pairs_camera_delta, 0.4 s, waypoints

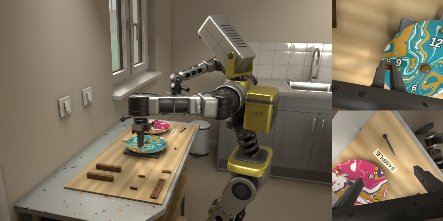R 58 11 1659, -1 95 30, 71 22 -67, 110. L -125 167 1342, -1 95 30, 25 -29 92, 12. Base. Camera 651, 1 -95 -30

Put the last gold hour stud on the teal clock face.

R: position x=+0 y=+0 z=+0 | L: position x=-1 y=+2 z=+3 rotation rx=+0.2 ry=+0.0 rz=+0.2 grip=-12 | base forward=+0 left=+0 turn_left=+0.0
